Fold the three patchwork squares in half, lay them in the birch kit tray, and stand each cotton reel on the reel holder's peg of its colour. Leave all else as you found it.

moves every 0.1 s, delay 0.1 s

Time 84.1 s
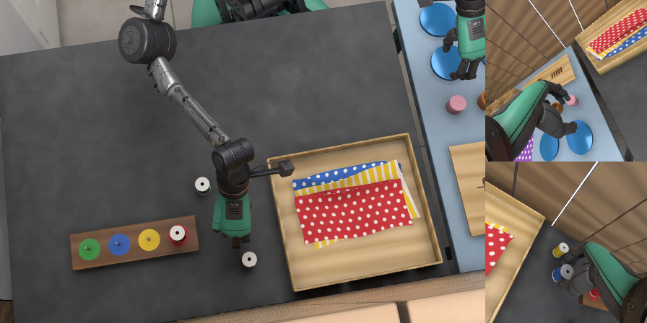C576 R501812296500600500498500400024t515526624i523565626m506565625r491541558l479540552e453785388 L618800384500600500470500596047t515484624i524423625m506423625r490460566l479461559e641772485

R484476498
R470487495500502500500
R457494493500503500500r500502499l500501499
R449499493500504500500
R446499492500504500500e474490508
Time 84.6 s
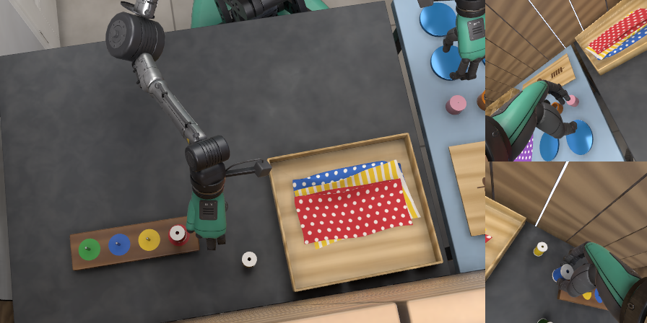C576 R483805293500600500494500400024t515526624i523565626m506565625r490543556l478542551e445782389 L618800384500600500471500596047t515484624i524423625m506423625r490460566l479461559e641772485

R445499492500503500500
R445499492500503500500
R446499492500504500500
R447499492500504500500
R447499492500504500500
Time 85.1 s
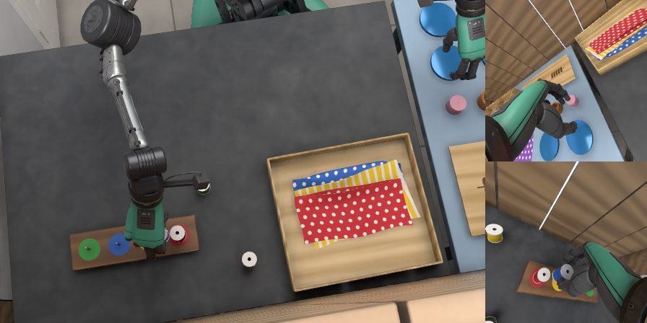C576 R454805289500600500488500401024t515526624i523565626m506565625r490543556l478542551e435776393 L618800384500600500470500596047t515484624i524423625m506423625r490460566l479461559e642772485

R450499493500503501500
R461502494500503501500
R473506496
R487509498
R496509500
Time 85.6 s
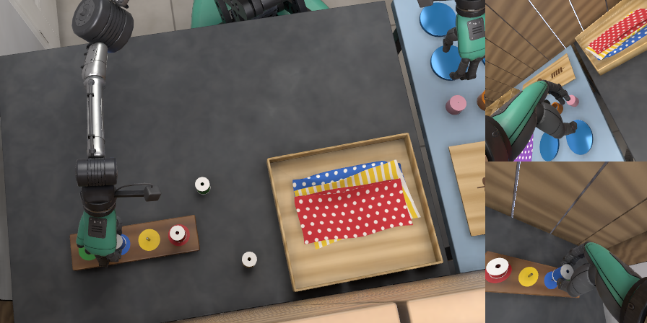C576 R436807286500600501484501401024t515526624i523565626m506565625r490543556l478542551e433774393 L618800384500600500470500596047t515484624i524423625m506423625r490460566l479461559e642772485

R500506500
hold
hold
hold
R499502502
R498505504
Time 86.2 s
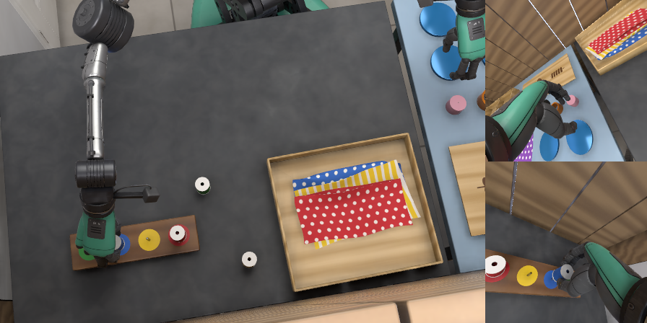C576 R435809286500600500484500401024t515526624i523565626m506565625r490543556l478542551e433775394 L618800384500600500470500596047t515484624i524423625m506423625r490460566l479461559e642772485

R498505503
R499504501
R499505499
R499506499
R499506500
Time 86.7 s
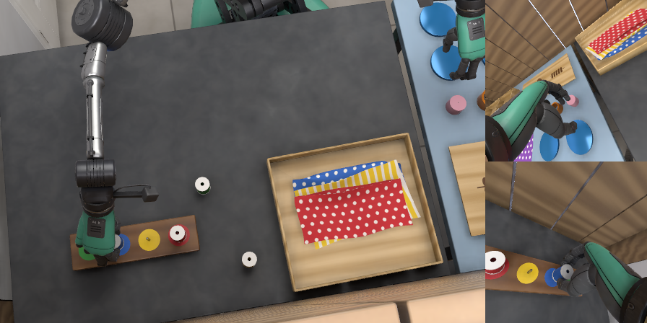C576 R435812287500600500484500401024t515526624i523565626m506565625r490543556l478542551e432775394 L618800384500600500470500596047t515484624i524423625m506423625r490460566l479461559e642772485

R500505501
R501503500
hold
hold
hold
R500503501
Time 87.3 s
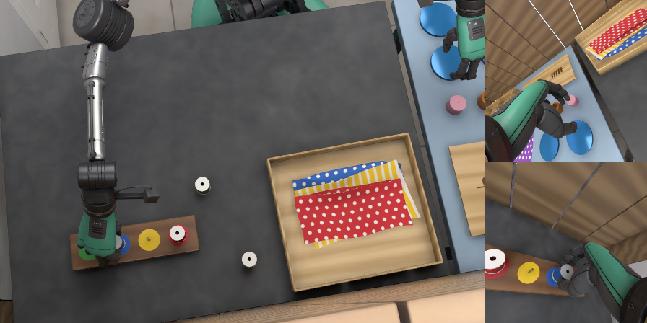C576 R435814287500600500484500401024t515526624i523565626m506565625r490543556l478542551e433776394 L618800384500600500470500596047t515484624i524423625m506423625r490460566l479461559e642772485

R500507501t501516496i499491497m500492497
R500511500t500506499i500497499m500497499
R499512500t500499500i500501500m500501500
R500509500t500499500i500502500
R500503500t500499500i500502500m500502500
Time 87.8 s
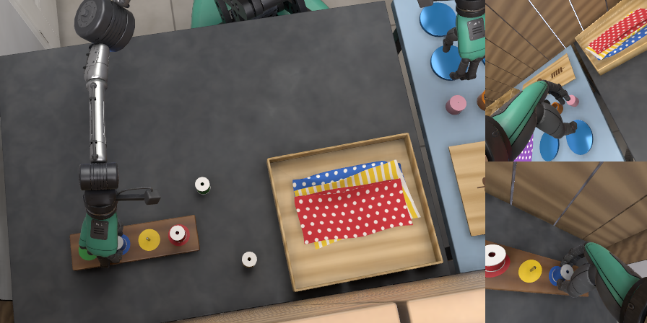C576 R435819287500600500484500401028t515524624i524566626m506567625r490543556l478542551e433778395 L618800384500600500470500596047t515484624i524423625m506423625r490460566l479461559e642772485

Rt500498500i500502500m500502500
Rt500495500i500507500m500506500r500499501l500499501
Rt500491500i500511500m500509500r500499502
Rt500494500i500509500r500498506l500499504
Ri500504500r500499504
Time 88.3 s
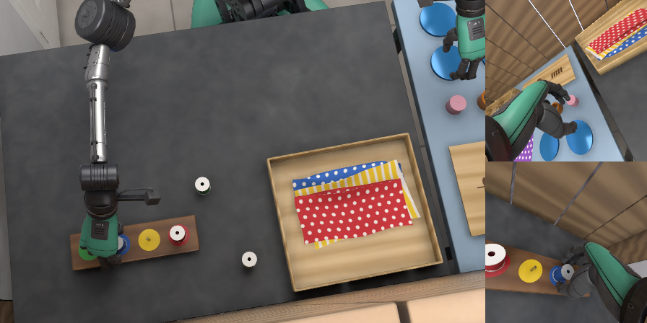C576 R435819287500600500484500401045t515516625i524577626m506576625r490542558l478541552e433778395 L618800384500600500470500596047t515484624i524423625m506423625r490460566l479461559e642772485

Rr500499506l501499506
R500496501r500499505
R500488501r500498503l501499504
R501478501r500500502
R504470502r500500501
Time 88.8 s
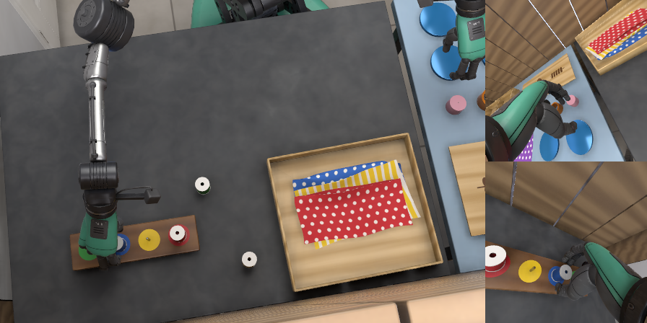C576 R435815287500600500484500401047t515516624i524577626m506577625r490540565l479539559e432776395 L618800384500600500470500596047t515484624i524423625m506423625r490460566l479461559e642772485

R511472508500498500500
R522482516500496500500
R532492523500494499500
R539497528500493499500e484500516
R542498530500492500500
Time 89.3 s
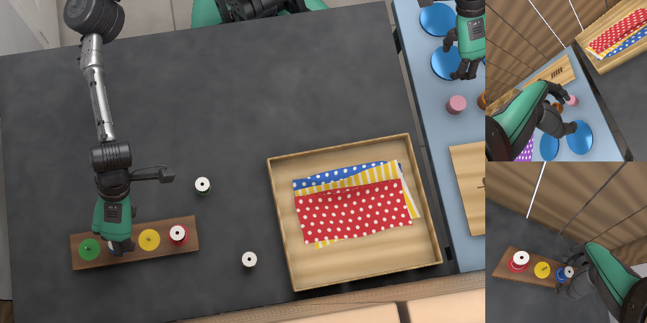C576 R448806296500600499491499400047t515516624i524577626m506577625r490540566l479539559e426775400 L618800384500600500470500596047t515484624i524423625m506423625r490460566l479461559e641771485

R543497531501492500500
R544498531501492499500t500501500
R544498530501492499500
R542502529501493499500
R539508527501493499500
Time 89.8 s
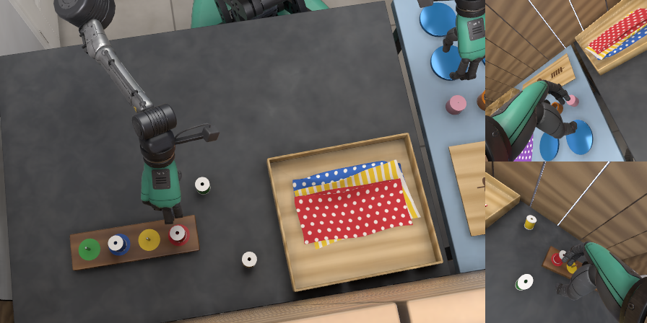C576 R471805312500600500505500400046t515516624i524577626m506577625r490540566l479539559e422777405 L618800384500600500470500596047t515484624i524423625m506423625r490460566l479461559e641771485

R531513522501494500500
R520513514500496500500
R511510508
hold
hold
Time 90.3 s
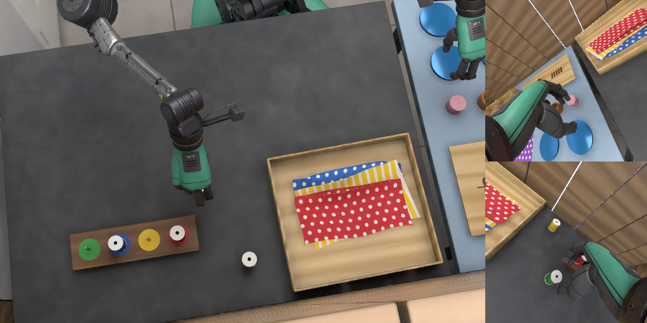C576 R481811319500600500512500401046t515516624i524577626m506577625r490540566l479539559e423780406 L618800384500600500471500596047t515484624i524423625m506423625r490460566l479461559e641771485

hold
R499504500
R497511500
R497519501
R498524501t500503500i500497500m500497500
R499524500t500505500i500494500m500495500
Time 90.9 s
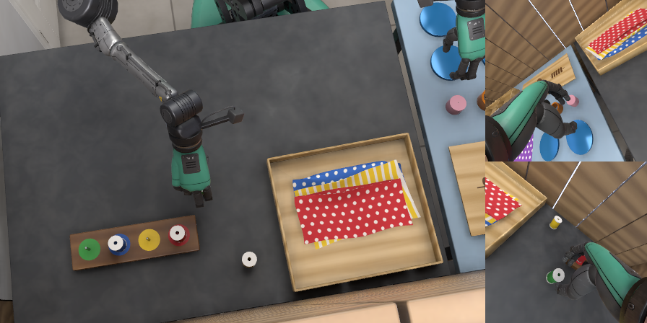C576 R480817319500600500512500401046t515516624i524577626m506577625r490540566l479539559e423782408 L618800384500600500470500596047t515484624i524423625m506423625r490460566l479461559e641771485

R500518500t500505500i500494500m500495500
R501510500t500505500i500494500m500495500
R500504500t500504500i500494500m500495500
Rt500504500i500494500m500495500
Rt500505500i500494500m500495500
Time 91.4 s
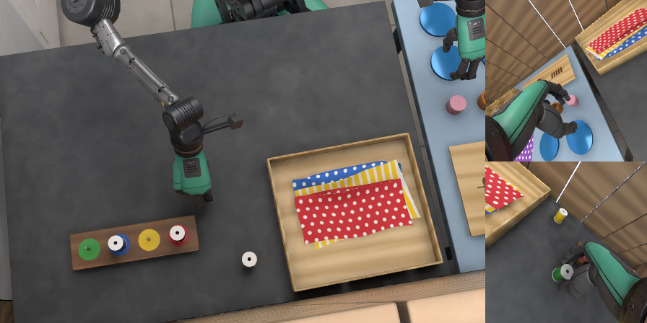C576 R480823319500600500512500401030t515523625i524568626m506569625r490540566l479539559e423784409 L618800384500600500470500596047t515484624i524423625m506423625r490460566l479461559e641771485

Rt500500499i500498500m500495500
Rm500495500
Rt501507498i499495498m500499499
Rt501517497i499492498m500497498r500500498l500500498
Rt502519496i499491497m500496497r500500497
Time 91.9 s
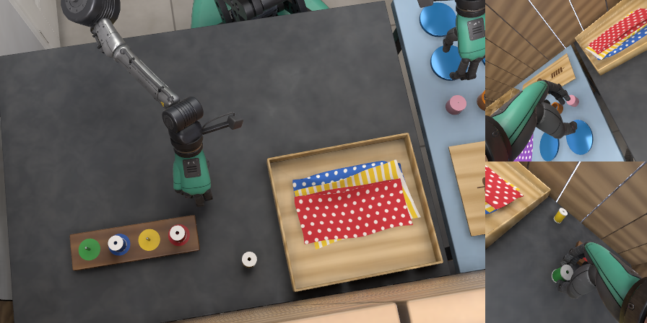C576 R480823319500600500512500401026t515524624i524565625m506565625r490540566l479539559e423784409 L618800384500600500470500596047t515484624i524423625m506423625r490460566l479461559e641771485

Rm500494498r500500497l501500497
Ri498490497r500500497
Rr500500497l501501497
R500498500t501517496i498490497m500493497r500500497
R500492501i499489497r500500497l500500498
